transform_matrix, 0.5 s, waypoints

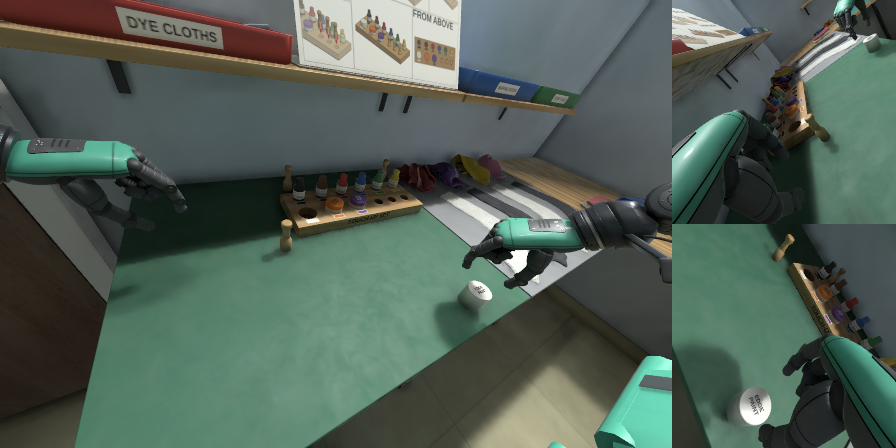R 333 -463 828, 3 -5 -100, 82 58 0, 39, tips 15 10 124, 15 84 125, 7 43 74, -10 41 66, -21 39 60. L 580 35 867, 5 -43 -90, -11 89 -43, 21, tips 15 -22 124, 15 -71 125, 6 -44 75, -10 -40 66, -22 -39 59. Base. Head -28 20. Camera 246 -44 1106, 64 -44 -62, -44 -88 17
right matrix: -0.577 0.816 0.031 0.333 0.814 0.578 -0.047 -0.463 -0.056 -0.001 -0.998 0.828; gripper: 0.039; thumb: 0.015 0.010 0.124; index: 0.015 0.084 0.125; middle: 0.007 0.043 0.074; ring: -0.010 0.041 0.066; little: -0.021 0.039 0.060
left matrix: -0.992 -0.114 0.051 0.580 -0.125 0.894 -0.429 0.035 0.003 -0.432 -0.902 0.867; gripper: 0.021; thumb: 0.015 -0.022 0.124; index: 0.015 -0.071 0.125; middle: 0.006 -0.044 0.075; ring: -0.010 -0.040 0.066; little: -0.022 -0.039 0.059
base: 0.000 0.000 0.000
head: -0.490 0.350

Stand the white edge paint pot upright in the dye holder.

right matrix: -0.577 0.816 0.030 0.323 0.815 0.578 -0.047 -0.464 -0.055 -0.003 -0.998 0.812; index: 0.016 0.084 0.125; middle: 0.007 0.043 0.073; ring: -0.010 0.040 0.065
left matrix: -0.992 -0.115 0.050 0.580 -0.125 0.894 -0.431 0.035 0.005 -0.433 -0.901 0.867; thumb: 0.015 -0.023 0.124
head: -0.488 0.350
